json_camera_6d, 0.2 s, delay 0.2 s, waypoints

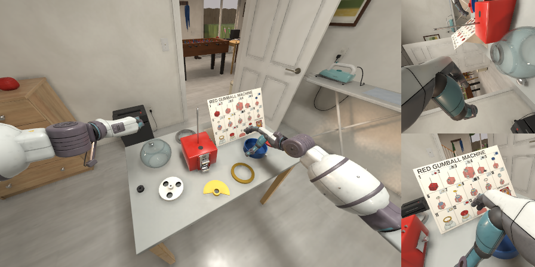R 254 46 749, -69 40 60, 21 -68 70, 119, tips 21 -30 142, 30 145 144, 6 146 144. L -325 -45 617, -32 -23 92, -93 26 -26, 34, tips 21 -21 153, 22 -95 155, 9 -54 93. Base. Head 0 41. Camera 1378, 0 -75 -66
{"right": {"position": [0.254, 0.046, 0.749], "rotation": [-0.695, -0.608, -0.384, 0.212, -0.683, 0.699], "gripper": 0.119, "thumb": [0.021, -0.030, 0.142], "index": [0.030, 0.145, 0.144], "middle": [0.006, 0.146, 0.144]}, "left": {"position": [-0.325, -0.045, 0.617], "rotation": [0.176, 0.940, 0.291, -0.931, 0.255, -0.260], "gripper": 0.034, "thumb": [0.021, -0.021, 0.153], "index": [0.022, -0.095, 0.155], "middle": [0.009, -0.054, 0.093]}, "base": [0.000, 0.000, 0.000], "head": [0.002, 0.722]}

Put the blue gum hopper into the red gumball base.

{"right": {"position": [0.289, 0.045, 0.752], "rotation": [-0.632, -0.697, -0.339, 0.365, -0.653, 0.663], "gripper": 0.119, "thumb": [0.021, -0.030, 0.143], "index": [0.030, 0.145, 0.144], "middle": [0.006, 0.146, 0.144]}, "left": {"position": [-0.325, -0.045, 0.617], "rotation": [0.173, 0.942, 0.287, -0.932, 0.250, -0.262], "gripper": 0.033, "thumb": [0.022, -0.021, 0.153], "index": [0.021, -0.095, 0.155], "middle": [0.009, -0.054, 0.093]}, "base": [0.000, 0.000, 0.000], "head": [0.003, 0.722]}
